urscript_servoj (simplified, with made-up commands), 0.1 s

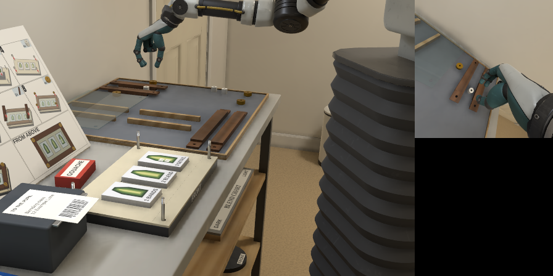R joints 20 54 66 42 -58 13, 466 -671 100, 1 0 -100, 87 -50 1, 29, tips 15 25 124, 24 69 126, 6 69 125, -10 40 66, -21 39 59. Torso joints 389. Base. Camera 664 853 434, -23 -91 -35, -97 23 3
servoj([0.3546, 0.9364, 1.1530, 0.7278, -1.0072, 0.2255])
rq_move(177)
set_thumb([0.015, 0.025, 0.124])
set_index([0.024, 0.069, 0.126])
set_middle([0.006, 0.069, 0.125])
set_ring([-0.010, 0.040, 0.066])
set_little([-0.021, 0.039, 0.059])
set_torso([0.389])
set_base([0.000, 0.000, 0.0000])

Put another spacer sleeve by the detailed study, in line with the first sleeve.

servoj([0.4032, 0.8874, 1.0710, 0.6955, -0.9761, 0.1732])
rq_move(176)
set_thumb([0.015, 0.024, 0.124])
set_middle([0.006, 0.070, 0.125])
set_base([0.000, 0.000, -0.0001])
